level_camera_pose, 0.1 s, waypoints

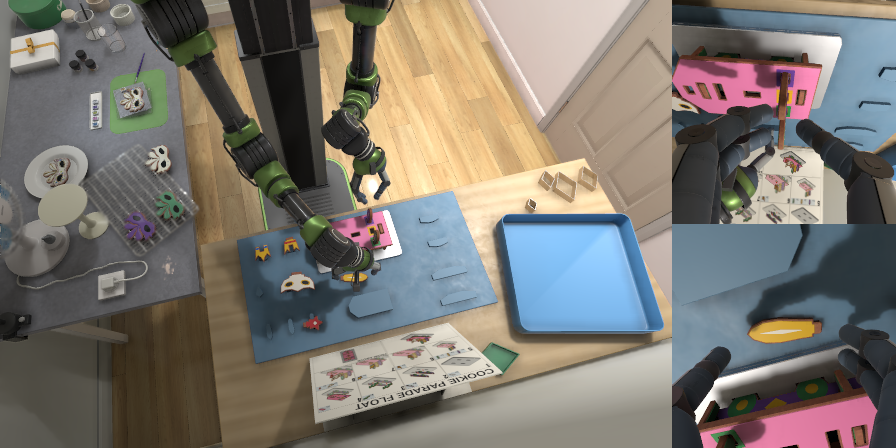R 43 1103 313, -1 100 -1, -100 -1 -4, 93, tips 0 -56 146, 12 54 147, -12 55 147. L 86 987 507, 6 91 -42, 98 2 19, 20, tips 0 19 146, 12 -18 147, -12 -18 147. Base. Camera 1172, -1 92 39, 100 1 0
R511776328499600499400499496093t500500500i500500500m500500500 L522747377506591458598502519020t500500500i500500500m500500500 B500500500

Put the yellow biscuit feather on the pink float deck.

R511777328499600499400499496093m500500501 Lt500499500i500501500
